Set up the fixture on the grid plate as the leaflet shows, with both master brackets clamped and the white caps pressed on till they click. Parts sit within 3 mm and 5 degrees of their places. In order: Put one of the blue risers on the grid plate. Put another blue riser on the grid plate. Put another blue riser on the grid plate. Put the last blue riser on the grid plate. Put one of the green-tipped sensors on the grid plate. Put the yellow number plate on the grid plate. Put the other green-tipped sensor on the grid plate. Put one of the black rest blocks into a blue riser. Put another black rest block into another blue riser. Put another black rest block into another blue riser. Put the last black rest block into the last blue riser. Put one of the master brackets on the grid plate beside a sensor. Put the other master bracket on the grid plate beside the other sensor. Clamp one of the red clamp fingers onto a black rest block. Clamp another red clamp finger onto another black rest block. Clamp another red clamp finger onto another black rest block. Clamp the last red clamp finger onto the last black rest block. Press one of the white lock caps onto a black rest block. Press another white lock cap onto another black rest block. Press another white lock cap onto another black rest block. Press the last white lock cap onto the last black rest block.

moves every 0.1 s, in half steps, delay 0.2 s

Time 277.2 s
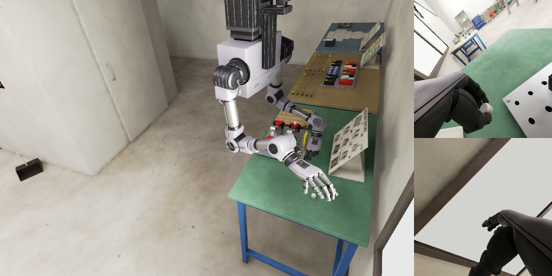C536 R574686398522584450555447435096t515488623i526605624m505606625r484606622l460602603e508694496 L624771539501600500553500585015t514471624i522440625m505441625r488458556l472460551e580691603

L523466572500504500500
L523488567500504502500
L520500554t505467485i498519492m500517491
L514502543t504474490i499515494m500513493l500499499
L506500524t504474491m500513494
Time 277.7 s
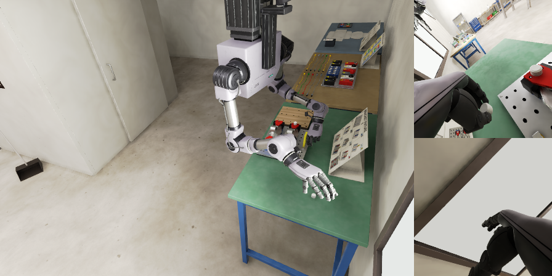C536 R574686398522584451555447435096t515488623i526605624m505606625r484606622l460602603e508694496 L629757555500600500556500583015t514471624i522440625m505441625r488457556l472460551e590682624

hold
hold
hold
B500499500
B500494502
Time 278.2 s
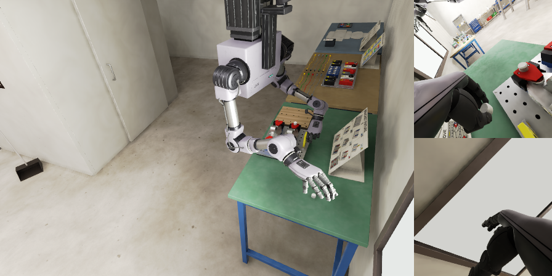C536 R574686398522584450555447435096t515488623i526605624m505606625r484606622l460602603e508694496 L631757560500600500556500583015t515471624i522440625m505442625r488457556l472459550e593678630

B500485506
B499475510
L499502498 B499465514
B499455518
B499447521
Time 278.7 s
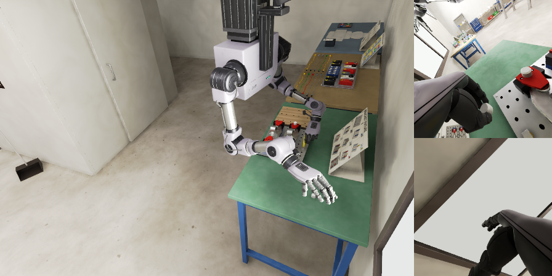C536 R572686394523584451556447436096t515488623i526605624m505606625r484606622l460602603e505694492 L625757557500600500554500584015t515471624i522440625m505442625r488457556l472459550e588678627

B499441524
B499436526
B499433527
B499431528
B500431528
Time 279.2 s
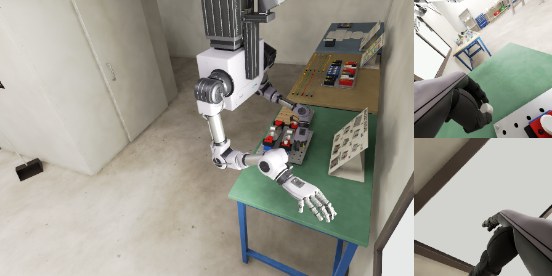C536 R563686376527584453561447441096t515488623i526605624m505606625r484606622l460602603e490694470 L602757543500600500547500588015t515471624i522440625m505442625r488457556l472459550e561678611

B500432527
B499436526
B499441524
B499449520
B499457517
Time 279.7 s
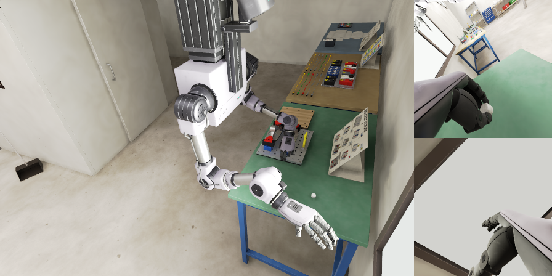C536 R555686354532584456567447448096t515488623i526605624m505606625r484606622l460602603e472694440 L577757524500600500538500593015t515471624i522440625m505442625r488457556l472459550e529678587

B499466514
B500475511
B500486506
hold
hold
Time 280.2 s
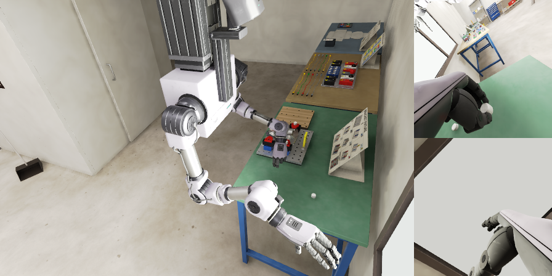C536 R552686342534584458570447451096t515488623i526605624m505606625r484606622l460602603e464694421 L565757513500600500533500595015t515471624i522440625m505442625r488457556l472459550e512678571

hold
hold
hold
hold
L501486511500502500500t502474490m500512494l500501501
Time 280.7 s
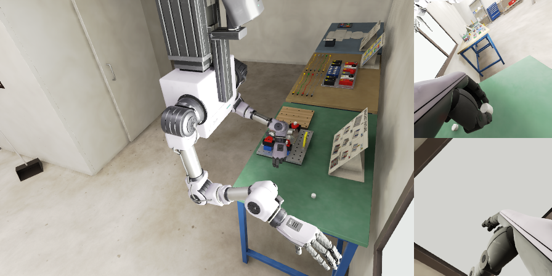C536 R552686342534584458570447451096t515488623i526605624m505606625r484606622l460602603e463694420 L565757513500600500533500595015t515471624i522440625m505442625r488457556l472459550e511678571

L502472525
L503470548500504500500
L503478565500506500500t504472489i499516493m500513493
L505484581500506500500t504474491i499515494m500512494
L506488592500506502500
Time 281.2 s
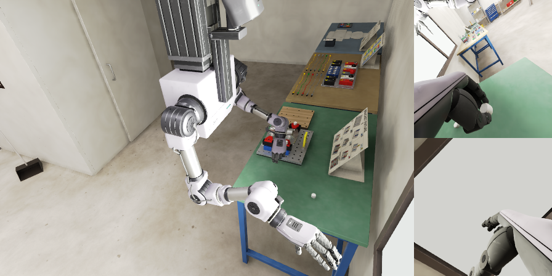C536 R552686342534584458570447451096t515488623i526605624m505606625r484606622l460602603e463694420 L565752520500600500535500594015t514471624i522440625m505442625r488457556l472460551e514671579

L507492598500508502500
L506494600500508500500
L506498600500508500500
L506500600500508500500
L505502598500506500500
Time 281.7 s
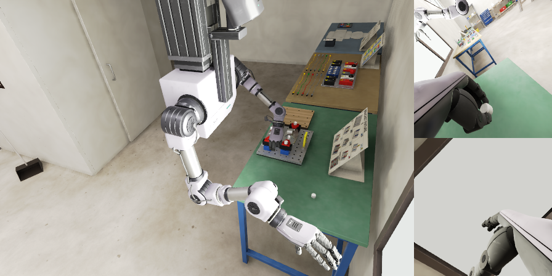C536 R552686342534584458570447451096t515488623i526605624m505606625r484606622l460602603e463694420 L567750546500600500541500591015t514471624i522440625m505442625r488457556l472460551e529647595

L504504600500506500500
L505508596500508502500
L507512590500508502500t504473490
L505518580500506500500t504470488i499517493m500514493
L503522565502506500500t505466485i499518492m500516491
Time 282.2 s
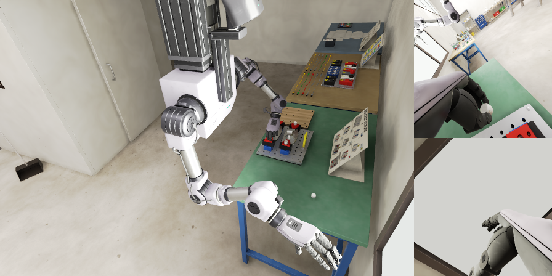C536 R552686342534584458570447451096t515488623i526605624m505606625r484606622l460602603e463694420 L568751572500600499547500588015t514471624i522440625m505442625r488457556l472460551e537637598

L502526544t506463483i498520491m500517490
L502526525502502500500
L501518513t505466486i498519492m500516492
Lt504474490i499515494m500513494l500499499
Lm500512494
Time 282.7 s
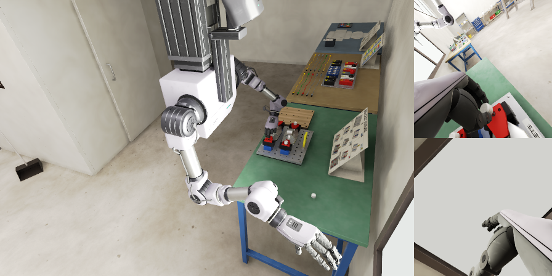C536 R552686342534584458570447451096t515488623i526605624m505606625r484606622l460602603e463694420 L569757585500600499550501587015t514471624i522440625m505442625r488457556l472460551e534647594

L500500500
L500502500
L500508500t504474491
L499516498
L499520498
L500520500
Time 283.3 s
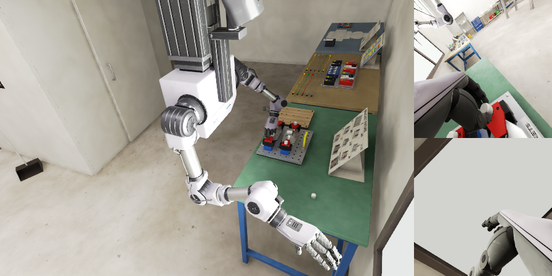C536 R552686342534584458570447451096t515488623i526605624m505606625r484606622l460602603e463694420 L569758585500600500550500587015t514471624i522440625m505442625r488457556l472459550e534649593

hold
L500504500
hold
hold
hold
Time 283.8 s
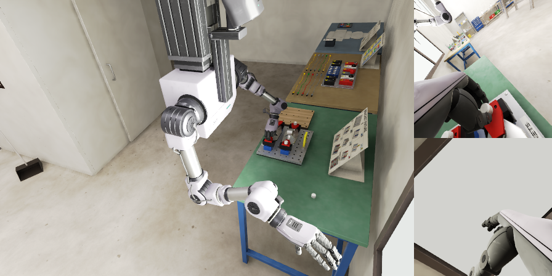C536 R552686342534584458570447451096t515488623i526605624m505606625r484606622l460602603e463694420 L569762585500600500550500587015t514471624i522440625m505442625r488457556l472459550e533654590

hold
hold
L500500502
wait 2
L501506502
L501514502
L500518502t504470488i499517493m500514493l500501501
L500520502t504467486i498519492m500516492
L498520501t505463482m500518490
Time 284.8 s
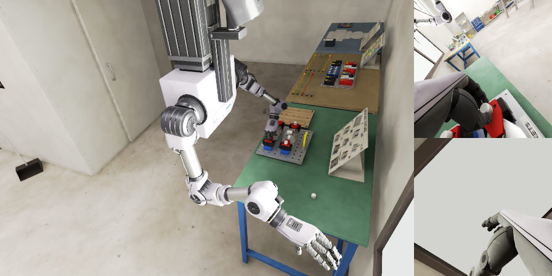C536 R552686342534584458570447451096t515488623i526605624m505606625r484606622l460602603e463694420 L569763585500600500550500587015t514471624i522440625m505442625r488457556l472459550e533655589

Lt505463483
L498510501
L498502501
L498498500
L498494500
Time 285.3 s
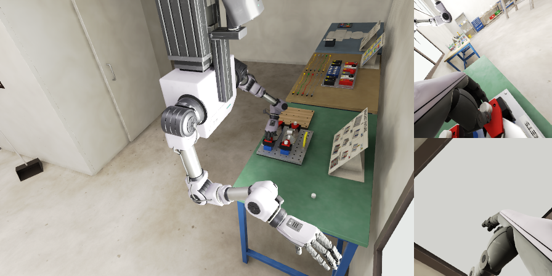C536 R552686342534584458570447451096t515488623i526605624m505606625r484606622l460602603e463694420 L569763585499600500550501587015t514470623i522439625m505440625r488457556l472460551e533656589

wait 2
Lt504472489i499515494m500514493
Lt501490497i500505498m500505498
Lt500501500i500499500m500499500
hold
Li500499500m500499500
